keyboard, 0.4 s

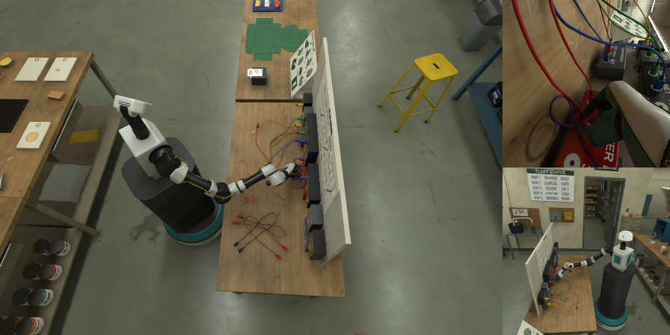R 215 1506 745, 76 65 -2, 2 0 100, 2, tips 16 35 124, 16 60 125, 7 45 63, -10 43 56, -22 42 51. Base. Camera 1562, -4 88 47, 100 5 0

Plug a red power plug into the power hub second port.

> d4 r3 s1 e1 j2 x2
